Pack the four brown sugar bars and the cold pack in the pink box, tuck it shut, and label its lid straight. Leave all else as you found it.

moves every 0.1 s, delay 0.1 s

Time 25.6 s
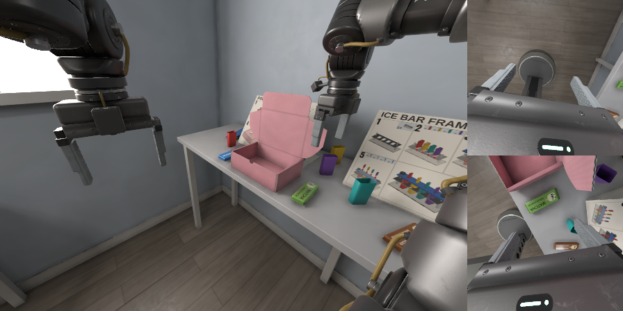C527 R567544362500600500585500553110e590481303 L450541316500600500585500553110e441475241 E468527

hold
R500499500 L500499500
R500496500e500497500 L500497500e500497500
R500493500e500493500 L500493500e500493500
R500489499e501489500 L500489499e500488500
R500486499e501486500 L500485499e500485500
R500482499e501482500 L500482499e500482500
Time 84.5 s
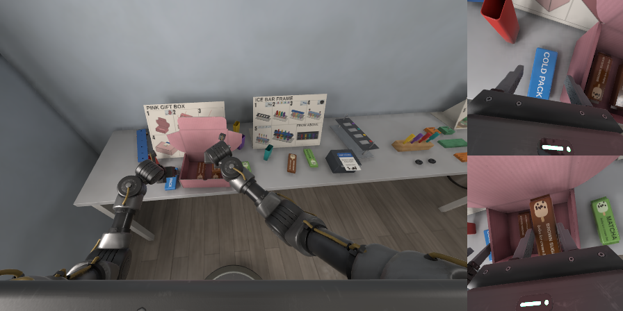C550 R478658375486585551599510511046e538624291 L417674366494585552599500512083e410638263 E500550

hold
R501500500
R502500500
hold
hold
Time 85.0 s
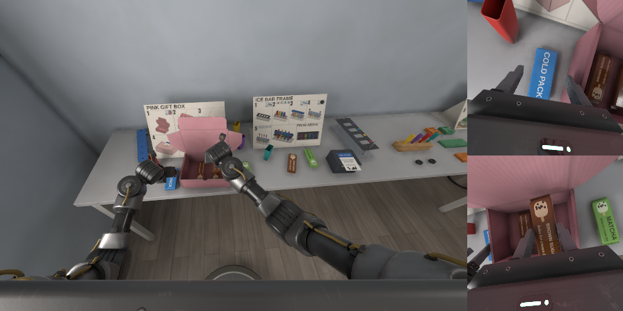C550 R478659375486585551599510511046e538624291 L417674366494585552599500512083e411638263 E500550

hold
R493510501500504500500e497496505
R488521501500508500500e494492508 L500501500
R488532502e494492508 L497510499
R494536504e497494505 L493521499
R499539504e498496504 L493529498
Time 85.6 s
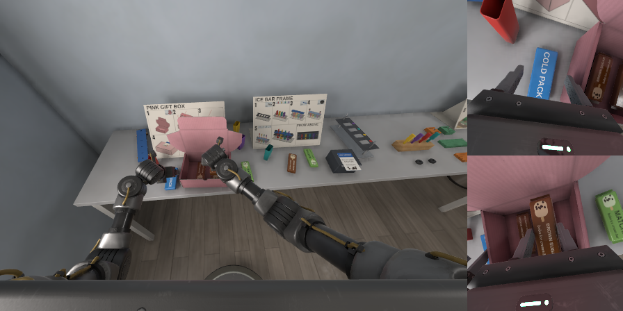C550 R475665375490585552599509504046e536621293 L417675366494585552599500512083e410638263 E500550

R501537504e497495505 L497528499
R501525502e498496503 L500519499
L500509500
L500501500
R500499499500500500511 L501499499500500500470
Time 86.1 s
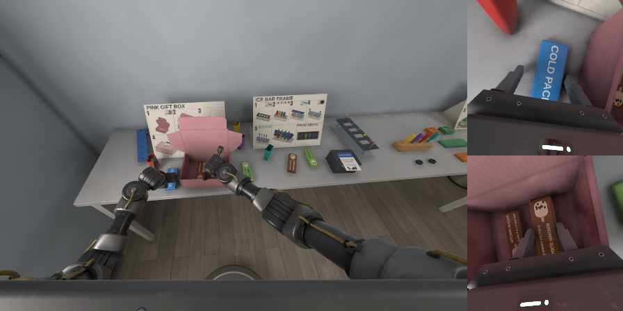C550 R475679377490585552599510504046e535619295 L415686365494585552599500512083e406637261 E500550

hold
L501500500
hold
hold
hold
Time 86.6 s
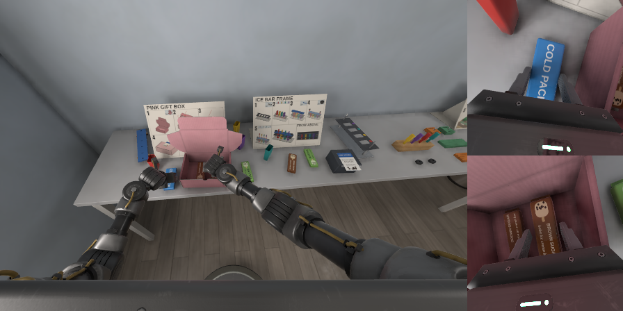C550 R475679377490585552599510504057e535619295 L415686366494585552599500512056e406637262 E500550

R501497500 L500497500500500500495
R501480499 L501479500
R501461498500500500515 L503458501
R504447497501501500500 L513447503
R512446498502501500500 L525448505500501500500
R529459503505503500500 L540457508500503500500
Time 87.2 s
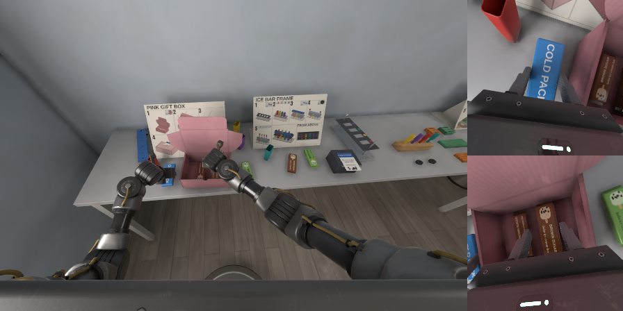C550 R475667376490585552599510503062e538620295 L417674366494585552599500512056e411638263 E500550

R546475508508504499500 L550468511500504500500
R557487511510505499500 L557478512500504501500
R560490512511505499500 L559484513500504500500
R560491512511505499500 L556493511500504500500
R559492511510505498500 L550499510500504499500
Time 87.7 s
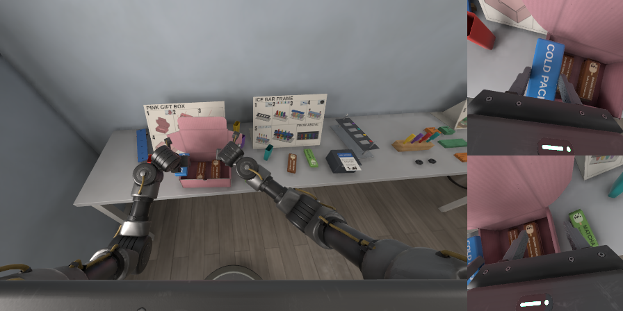C550 R495654379494577563600509498072e557624295 L439659371496585552600500507056e423637273 E500550

R560494511508505498500e551498498 L532502506
R560497511506505499500e546498495
R560501510503505499500e538501490
R559504509501505499500e529504486
R559507508499505499500
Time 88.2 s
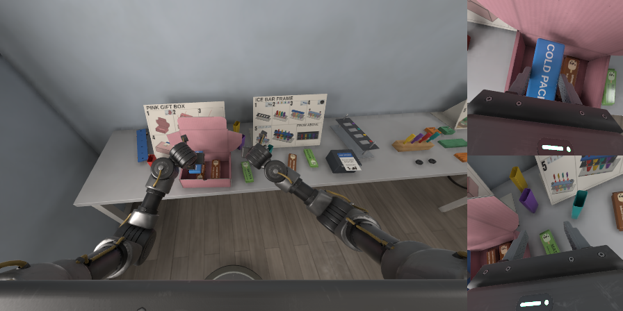C550 R524652385501569572599507491072e580624293 L453659373499585552600500503056e425634278 E500550

R559510509497505499500
R558514508494505499500 L500500500
R558516508491506499500
R557518507490506499500
R556519506489505499500
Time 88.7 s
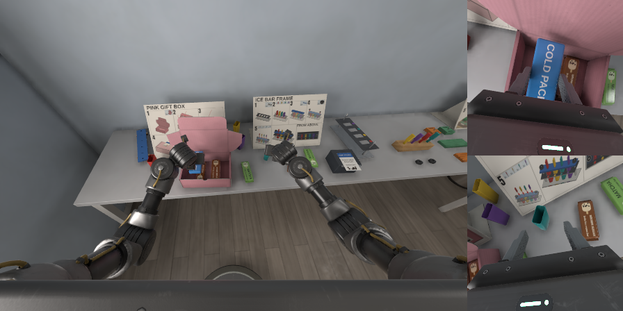C550 R552657389508574567598505483072e586628286 L453659373499585552600500503056e424634278 E500550

R556520506489505500500
R554522506490505500500
R542529505492504500500
R528534503495502499500
R514525500
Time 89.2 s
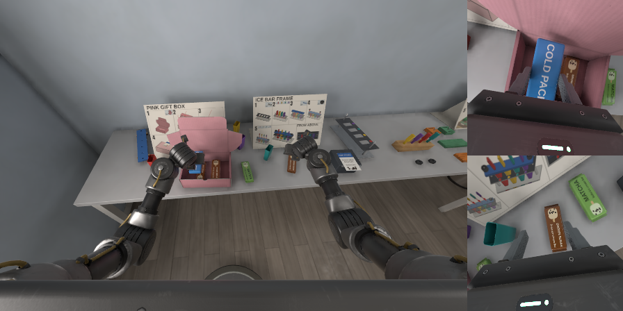C550 R576666392513583554597501475072e586627288 L453659374499585552600500503056e425634278 E500550

R505511500
R500500499500500500500
hold
hold
hold
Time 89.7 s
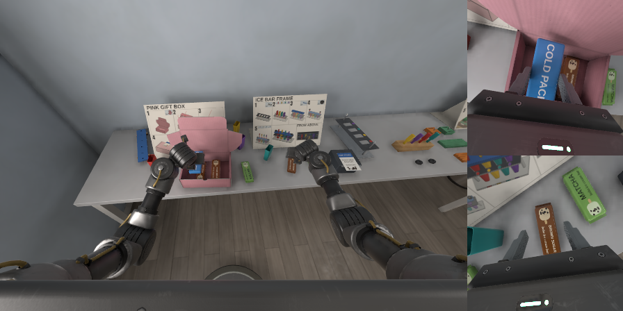C550 R581674392514585551597500474072e587626289 L453659374499585552600500503056e425634278 E500550

hold
R500500500
R499499500
hold
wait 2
R501511500500501500500 L500513501
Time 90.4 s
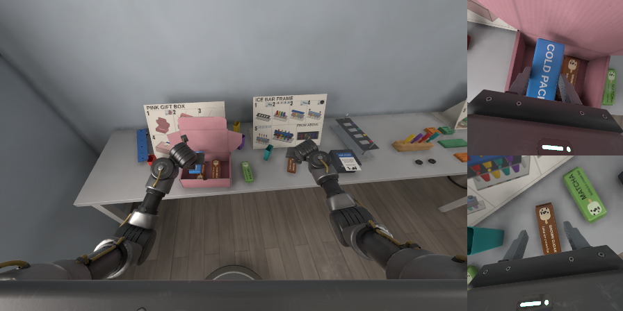C550 R581674392514585551597500474072e587626289 L453659374499585552600500503056e425634278 E500550

R502522499 L500527503
R502530499 L500537504
R502528500500500500470 L499536504
R501519500 L500535504
L500532503500500500511e488495505
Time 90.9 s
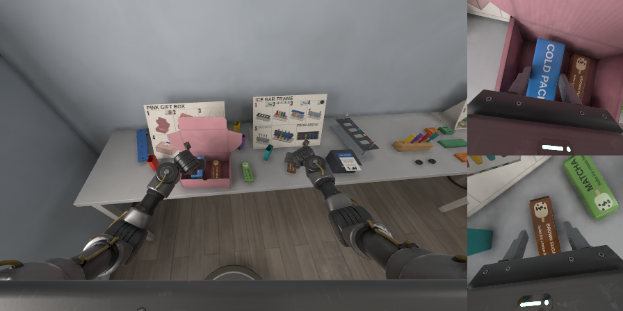C550 R582685392514585550596500473072e586626289 L453673375498585552600500503056e418633279 E500550

L501521501
L500509500
hold
L500496500
R500499500500501500495 L500479498
